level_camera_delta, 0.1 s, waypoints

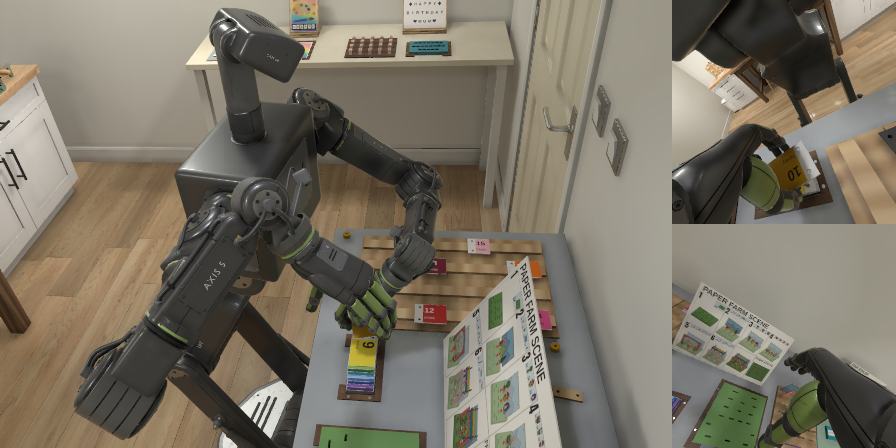R -27 649 600, 0 100 0, 96 0 -30, 96, tips 15 -12 123, 21 106 124, 4 106 125, -13 107 122, -28 104 102. L -11 981 880, 0 100 0, 100 0 8, 55, tips 15 -12 125, 24 -82 126, 6 -81 125, -10 -41 60, -21 -40 55. Base. Camera 1069, -5 63 78, 100 7 0

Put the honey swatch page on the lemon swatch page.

R500500500500500500500 L491511455500523501485t499495500i500502500m500503500r500500500l500500499 B500500500
